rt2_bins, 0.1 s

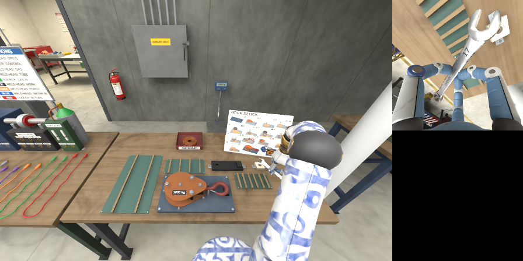R 504 -270 115, -3 2 -100, 49 -87 -3, 8, tips 0 -19 136, 5 6 130, -7 6 131. Base. Camera 27 151 744, 80 0 -60, -1 -100 0

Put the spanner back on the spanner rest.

0 126 108 128 126 130 111 254 128 128 128 128 128 128 128 128 128 128 128 128
